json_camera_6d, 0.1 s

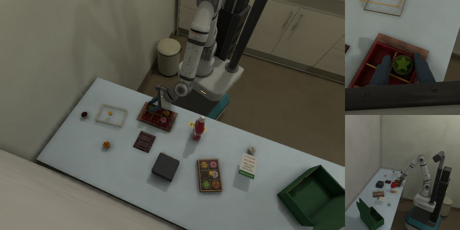R -112 -45 1014, -73 36 58, -8 -89 45, 39. Base. Camera 1618, 3 -47 -88
{"arm": {"position": [-0.112, -0.045, 1.014], "rotation": [-0.679, -0.280, -0.679, -0.085, -0.889, 0.451], "gripper": 0.039}, "base": [0.000, 0.000, 0.000]}

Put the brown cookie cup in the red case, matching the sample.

{"arm": {"position": [-0.114, -0.051, 1.002], "rotation": [-0.680, -0.279, -0.679, -0.085, -0.889, 0.450], "gripper": 0.048}, "base": [0.000, 0.000, 0.000]}
